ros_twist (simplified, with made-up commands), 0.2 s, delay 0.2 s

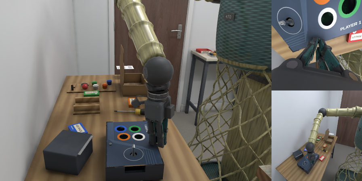R 608 226 81, -5 5 -100, -78 -62 0, 7. Base. Camera 894 747 495, -33 -86 -38, -94 35 3

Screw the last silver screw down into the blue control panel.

twist: {linear: {x: 0.032, y: 0.001, z: 0.000}, angular: {x: 0.02, y: -0.02, z: -1.83}}
gripper: {position: 0.000}
cmd_vel: {linear: {x: 0.000, y: 0.000}, angular: {z: 0.00}}
